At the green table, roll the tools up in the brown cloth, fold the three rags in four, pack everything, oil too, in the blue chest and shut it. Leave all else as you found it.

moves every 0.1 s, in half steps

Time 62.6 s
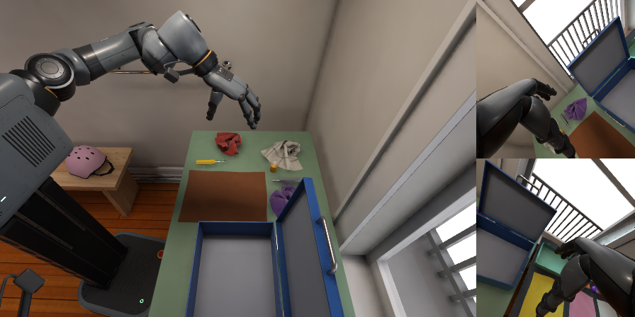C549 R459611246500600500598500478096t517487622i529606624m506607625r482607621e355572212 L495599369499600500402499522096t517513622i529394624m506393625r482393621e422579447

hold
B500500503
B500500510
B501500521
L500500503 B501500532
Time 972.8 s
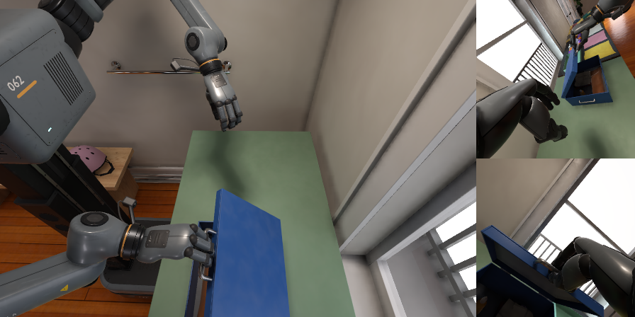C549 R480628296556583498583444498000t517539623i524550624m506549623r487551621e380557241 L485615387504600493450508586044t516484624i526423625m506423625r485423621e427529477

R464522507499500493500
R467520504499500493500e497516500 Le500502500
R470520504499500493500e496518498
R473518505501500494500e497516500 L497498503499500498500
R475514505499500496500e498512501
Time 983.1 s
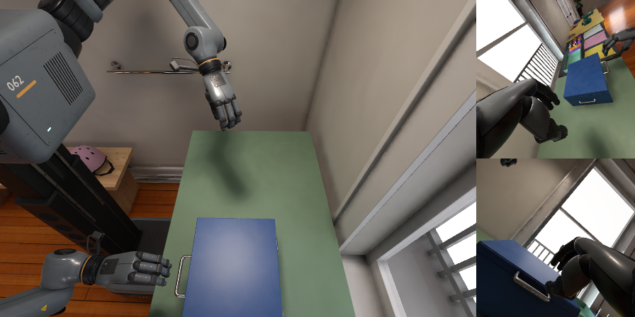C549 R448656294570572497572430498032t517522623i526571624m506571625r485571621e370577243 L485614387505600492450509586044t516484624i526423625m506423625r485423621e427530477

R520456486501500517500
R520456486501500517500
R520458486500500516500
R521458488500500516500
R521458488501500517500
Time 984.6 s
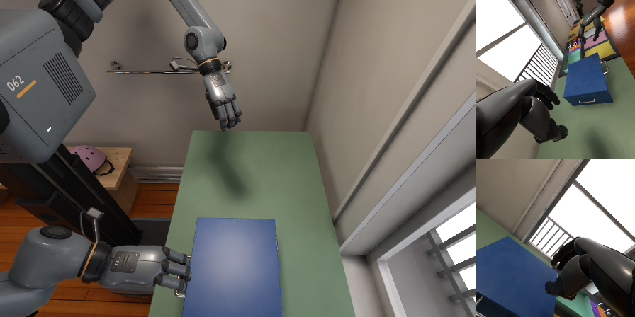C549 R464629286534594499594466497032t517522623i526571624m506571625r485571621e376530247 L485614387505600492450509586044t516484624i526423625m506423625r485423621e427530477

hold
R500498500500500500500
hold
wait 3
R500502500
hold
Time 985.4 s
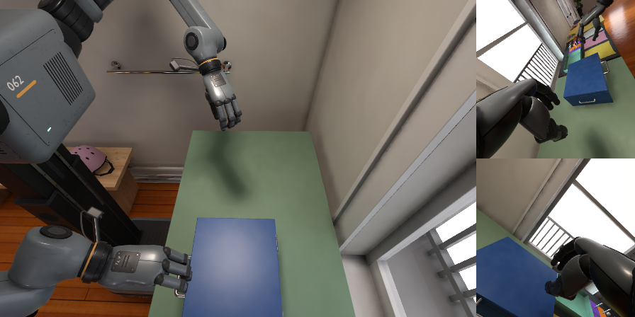C549 R465628286534594499594466497032t517522623i526571624m506571625r485571621e376529248 L485614387505600492450509586044t516484624i526423625m506423625r485423621e427530477

R502502499
hold
hold
hold
hold
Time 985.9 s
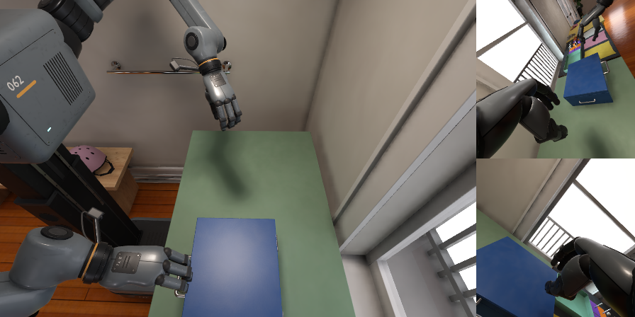C549 R465628285534594499594466497032t517522623i526571624m506571625r485571621e376530247 L485614387505600492450509586044t516484624i526423625m506423625r485423621e427530477

hold
hold
hold
hold
hold
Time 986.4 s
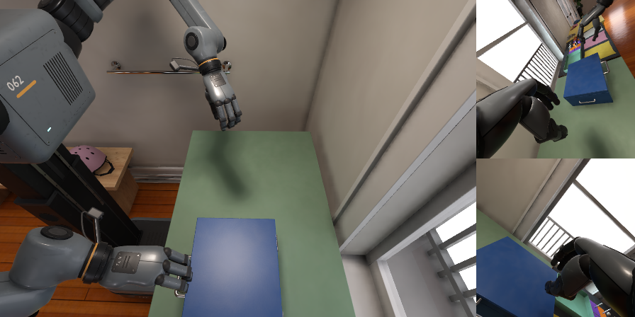C549 R465628285534594499594466497032t517522623i526571624m506571625r485571621e376530247 L485614387505600492450509586044t516484624i526423625m506423625r485423621e427530477

done
